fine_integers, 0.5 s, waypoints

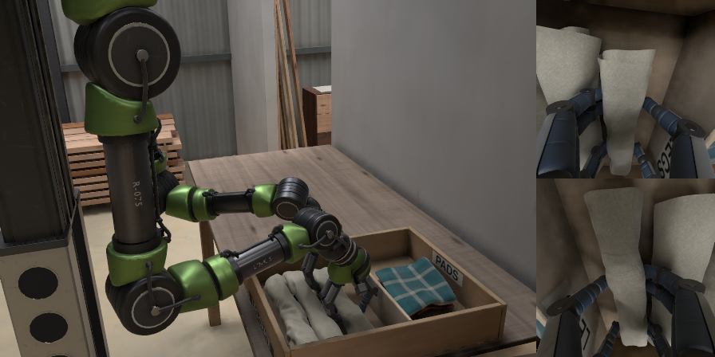R 468 -108 39, 5 10 -99, -100 1 -5, 43, tips 0 -31 146, 12 30 147, -12 29 147. L 468 4 39, 5 -10 -99, 100 -2 5, 43, tips 0 31 145, 12 -29 147, -12 -30 147. Base. Camera 90 -941 685, 23 91 -35, 96 -26 -4
46803,-10837,3856,-21408,21482,559,4311,0,-3067,14575,1152,2962,14662,-1151,2947,14683,46767,407,3879,21666,21250,-520,4287,0,3050,14532,1151,-2934,14652,-1151,-2960,14670,0,0,0

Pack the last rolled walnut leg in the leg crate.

46859,-10803,8522,-21406,21475,550,4312,0,-3014,14568,1152,2977,14656,-1152,2958,14677,46724,407,8534,21666,21252,-526,4324,0,3033,14526,1151,-2921,14644,-1151,-2972,14663,0,-9,0
